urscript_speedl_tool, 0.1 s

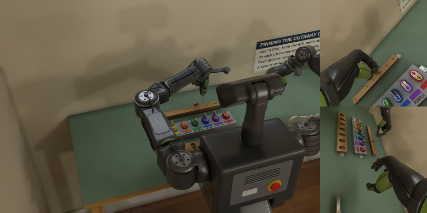R 451 1041 1382, 1 100 0, -95 1 32, 50, tips 15 14 124, 24 79 125, 6 79 125, -10 40 66, -21 39 60. L 155 1067 1427, 1 100 0, -1 0 -100, 0, tips 15 -40 124, 23 -53 126, 6 -53 125, -10 -42 56, -22 -42 51. Base. Camera 1998, -2 63 78, 100 4 0

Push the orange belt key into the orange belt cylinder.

speedl(in_tool([0.000, 0.000, 0.000, 0.00, 0.00, 0.00]), a=5) # right
rq_move(122) # right
set_thumb([0.000, 0.000, 0.000]) # right
set_index([0.000, 0.000, 0.000]) # right
set_middle([0.000, 0.000, 0.000]) # right
set_ring([0.000, 0.000, 0.000]) # right
set_little([0.000, 0.000, 0.000]) # right
speedl(in_tool([-0.068, 0.154, -0.006, 0.00, 0.02, 1.40]), a=5) # left
rq_move(255) # left
set_thumb([0.000, 0.000, 0.000]) # left
set_index([0.000, 0.000, 0.000]) # left
set_middle([0.000, 0.000, 0.000]) # left
set_ring([0.000, 0.000, 0.000]) # left
set_little([0.000, 0.000, 0.000]) # left
set_base([0.000, 0.000, 0.00])
